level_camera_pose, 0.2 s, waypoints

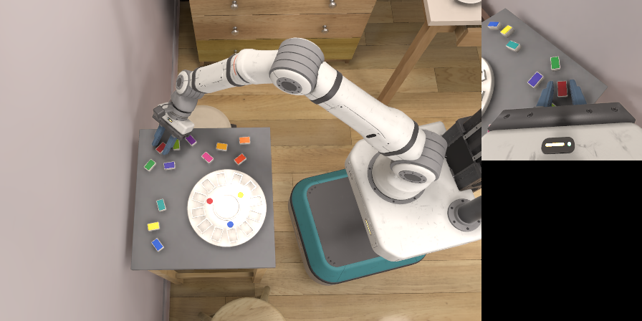R -240 1251 477, -46 71 -53, -75 0 66, 32. Base. Camera 2072, 0 95 33, 100 0 0
R440813369454571447425500566032 B500500500

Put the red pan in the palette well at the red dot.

R440813369454571447425500566015
